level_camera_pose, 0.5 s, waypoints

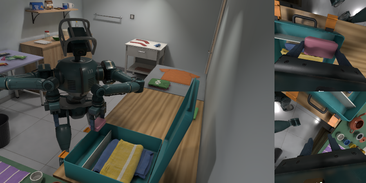R -368 643 863, 7 99 -10, 43 -11 -89, 50. L -166 692 944, -1 100 0, 35 1 93, 99. Base. Camera 1646, 4 45 89, 100 -9 0
R408661466507599490543489411050 L459673486499600500535501593099 B500500500

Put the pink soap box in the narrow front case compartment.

L459694487499600499535501594095
